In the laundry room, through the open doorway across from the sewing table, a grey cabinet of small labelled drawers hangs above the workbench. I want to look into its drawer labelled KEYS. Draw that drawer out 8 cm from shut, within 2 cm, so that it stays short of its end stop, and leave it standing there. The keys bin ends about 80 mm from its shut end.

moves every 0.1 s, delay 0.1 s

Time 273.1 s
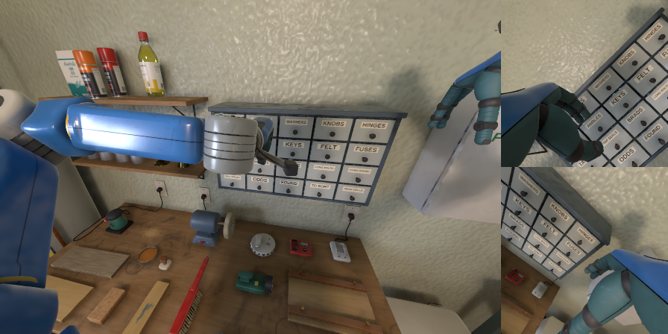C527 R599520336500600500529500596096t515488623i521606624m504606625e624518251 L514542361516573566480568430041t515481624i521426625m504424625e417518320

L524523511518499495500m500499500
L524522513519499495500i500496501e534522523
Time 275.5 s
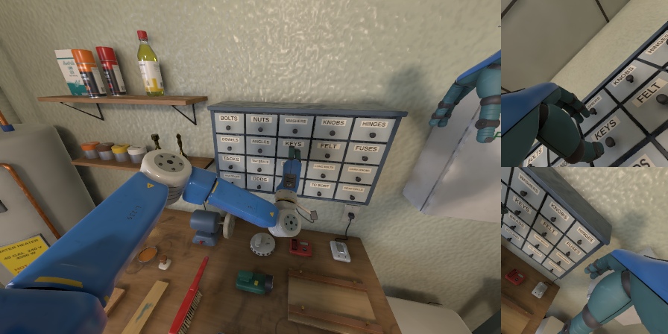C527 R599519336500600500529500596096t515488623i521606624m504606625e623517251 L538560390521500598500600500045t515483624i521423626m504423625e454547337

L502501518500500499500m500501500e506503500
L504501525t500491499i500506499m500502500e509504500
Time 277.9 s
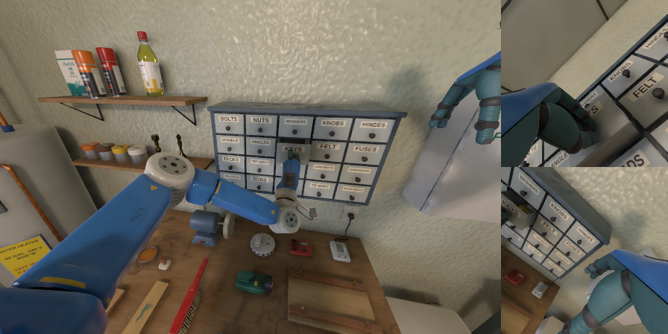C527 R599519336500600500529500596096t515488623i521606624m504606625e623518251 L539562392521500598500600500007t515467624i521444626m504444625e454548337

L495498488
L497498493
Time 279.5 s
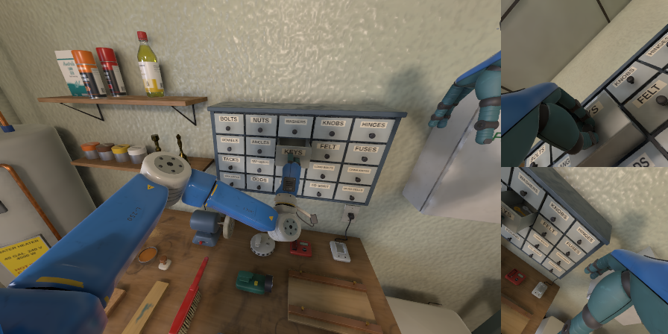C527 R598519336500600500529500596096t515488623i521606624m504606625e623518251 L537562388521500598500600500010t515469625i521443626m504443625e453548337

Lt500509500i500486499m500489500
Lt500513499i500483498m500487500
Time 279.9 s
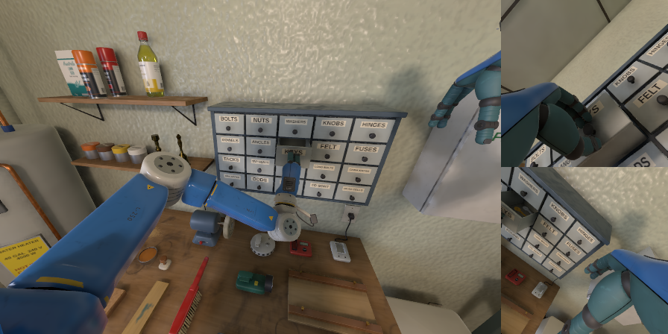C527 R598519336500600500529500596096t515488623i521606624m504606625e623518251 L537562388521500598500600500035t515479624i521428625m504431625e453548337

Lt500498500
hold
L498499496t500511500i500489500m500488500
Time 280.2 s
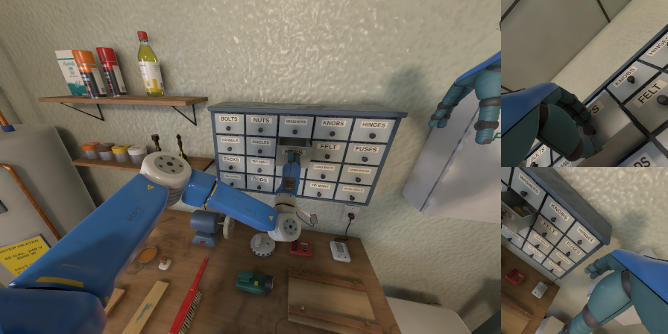C527 R599519336500600500529500596096t515488623i521606624m504606625e624518251 L537562388521500598500600500034t515478624i521429625m504429625e453548337

L496499490t500524500i500476500m500477501e501499500
L494498482t501530499i500468499m500471501e499498500
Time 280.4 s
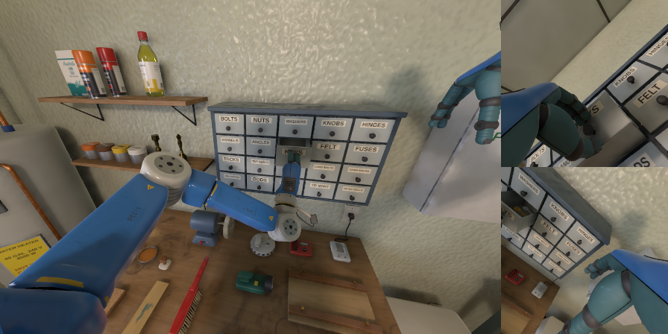C527 R599520336500600500529500596096t515488623i521606624m504606625e623518251 L537562387521500598500600500044t515483624i521423626m504423625e453548337

L493498472t501524499m500475500e496503500
L491499464t500514498i500488498e489514501
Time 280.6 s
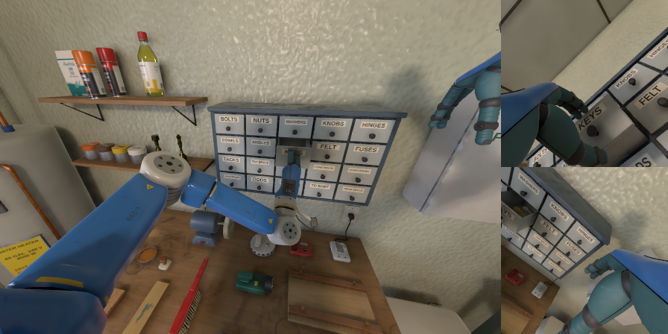C527 R599520336500600500529500596096t515488623i521606624m504606625e623518251 L536562382521500598500600500085t515502624i521401626m504404626e452548337

L490499460t500506499e487521501
L490498461e489524501
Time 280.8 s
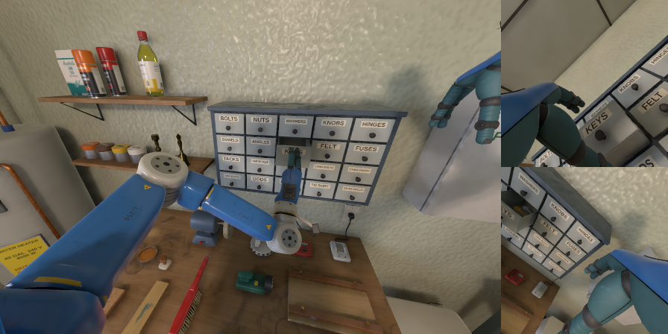C527 R599520336500600500529500596096t515488623i521606624m504606625e623518251 L535562375521500598500600500096t515511623i521395624m504394626e449552337

L491499464e492527499
L492498470e491525499
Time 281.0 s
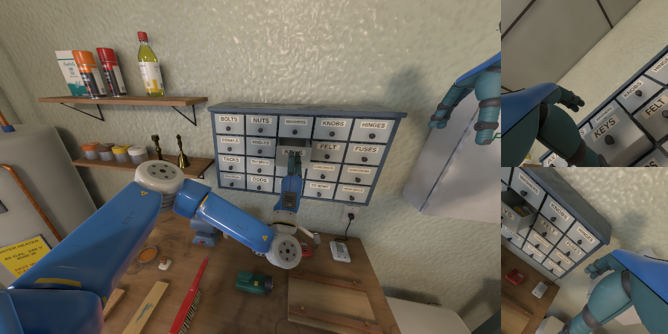C527 R599519336500600500529500596096t515488623i521606624m504606625e623517251 L533561367521500598500600500096t515512623i521394624m504394626e447557337

L494499477e494523498
L496500485e498517498
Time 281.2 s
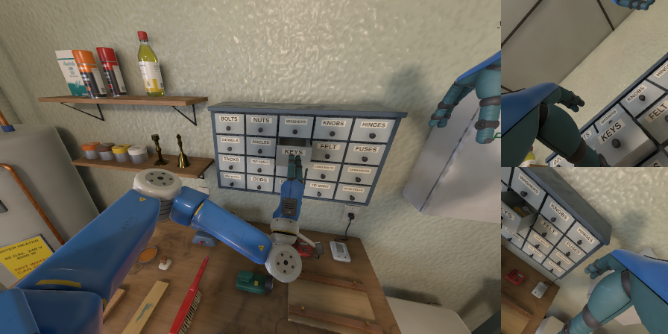C527 R599519336500600500529500596096t515488623i521606624m504606625e624518251 L532562361521500598500600500096t515512623i521394624m504394626e445562337

Le499507499
hold
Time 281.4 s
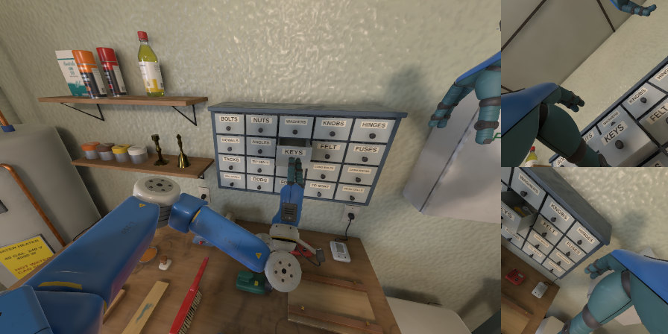C527 R599519336500600500529500596096t515488623i521606624m504606625e624518251 L532562358521500598500600500096t515512623i521394624m504394626e445564336

hold
hold
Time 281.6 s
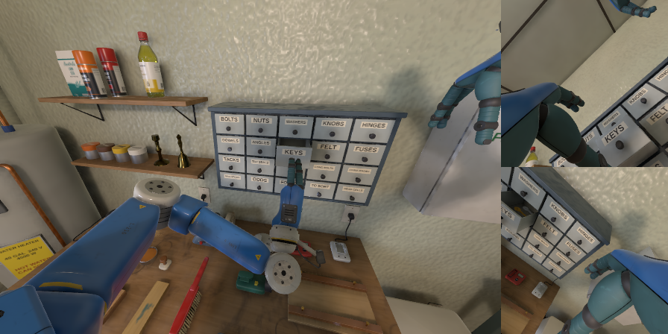C527 R599520336500600500529500596096t515488623i521606624m504606625e624518251 L532562358521500598500600500096t515512623i521394624m504394626e445564336

L498498499
hold
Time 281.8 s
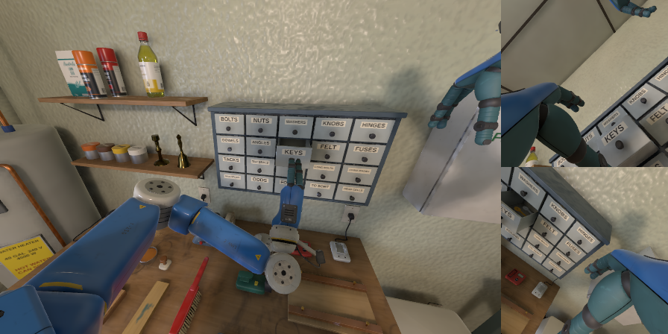C527 R599520336500600500529500596096t515488623i521606624m504606625e624518251 L532562358521500598500600500096t515512623i521394624m504394626e445564336

hold
hold
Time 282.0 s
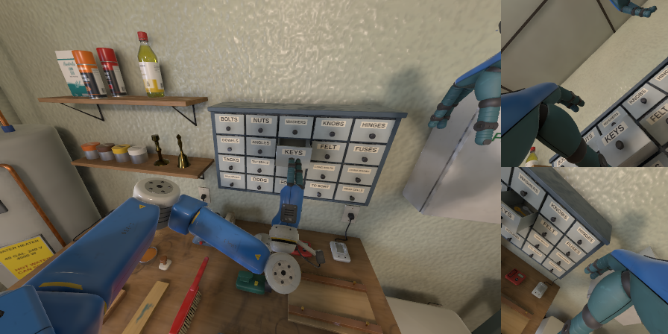C527 R599520336500600500529500596096t515488623i521606624m504606625e624518251 L531562358521500598500600500096t515512623i521394624m504394626e445564336

hold
hold
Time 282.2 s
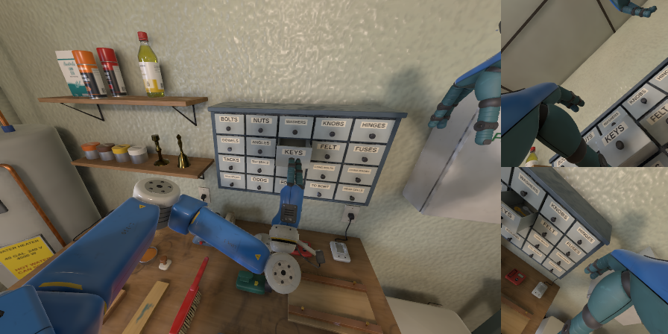C527 R599520336500600500529500596096t515488623i521606624m504606625e624518251 L531562358521500598500600500096t515512623i521394624m504394626e445564336

hold
hold
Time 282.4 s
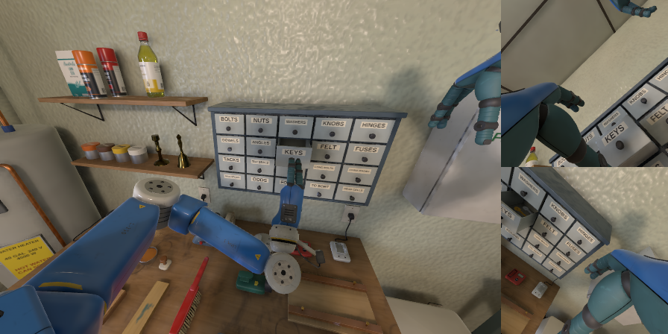C527 R599520336500600500529500596096t515488623i521606624m504606625e624518251 L531562358521500598500600500096t515512623i521394624m504394626e445564336

done
